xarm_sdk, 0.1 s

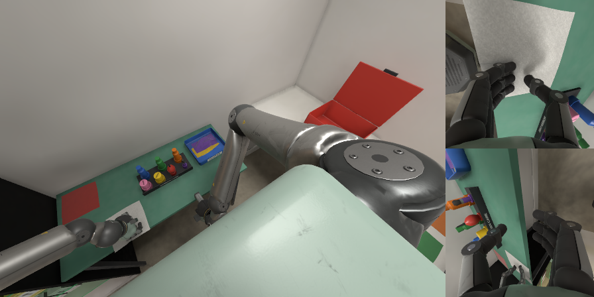R 364 -72 38, 67 6 -74, -74 6 -67, 45, tips 0 -32 145, 23 31 147, 0 31 147, -23 31 147. L 452 223 22, 34 0 -94, 94 0 34, 14, tips 0 16 145, 23 -15 147, 0 -16 147, -23 -16 147. Base. Camera 115 -38 808, 48 -32 -82, -55 -83 0
right.set_servo_cartesian([364.3, -72.4, 38.3, -138.0, 5.2, -90.3])
right.set_gripper_position(305)
right.move_thumb(0.0, -32.4, 144.9)
right.move_index(23.0, 30.6, 146.7)
right.move_middle(0.0, 30.6, 146.8)
right.move_ring(-23.0, 30.9, 146.6)
left.set_servo_cartesian([452.0, 222.8, 22.3, 160.3, -0.2, 89.8])
left.set_gripper_position(97)
left.move_thumb(0.0, 16.5, 144.7)
left.move_index(23.0, -15.3, 147.0)
left.move_middle(0.0, -15.6, 146.9)
left.move_ring(-23.0, -15.8, 146.7)
base.move(0.0, 0.0, 0.0)

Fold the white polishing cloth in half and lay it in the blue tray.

right.set_servo_cartesian([364.5, -72.4, 38.2, -138.1, 5.1, -90.3])
right.set_gripper_position(309)
right.move_thumb(0.0, -32.7, 144.9)
right.move_index(23.0, 30.7, 146.7)
right.move_middle(0.0, 30.8, 146.7)
right.move_ring(-23.0, 31.1, 146.6)
left.set_servo_cartesian([447.8, 209.0, 19.4, 160.4, 0.0, 89.7])
left.set_gripper_position(118)
left.move_thumb(0.0, 16.9, 144.6)
left.move_index(23.0, -18.1, 148.3)
left.move_middle(0.0, -18.1, 148.2)
left.move_ring(-23.0, -19.5, 148.1)
base.move(0.1, -0.1, 0.0)
